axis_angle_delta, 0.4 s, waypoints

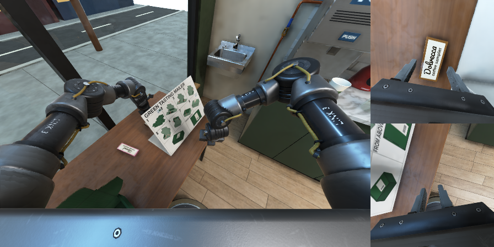R 475 -127 109, 35 -2 -94, -8 -100 -1, 30. L 684 236 48, 12 -10 -99, -62 -79 0, 77. Base. Head 0 52. Camera 127 -3 697, 62 0 -79, 0 -100 0

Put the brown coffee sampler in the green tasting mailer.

right position: -0.1 0.2 0.1; rotation: -0.83 -0.54 0.12 0.1
left position: -0.1 0.1 -3.1; gripper: 6.8
base: 0.0 0.0 0.0
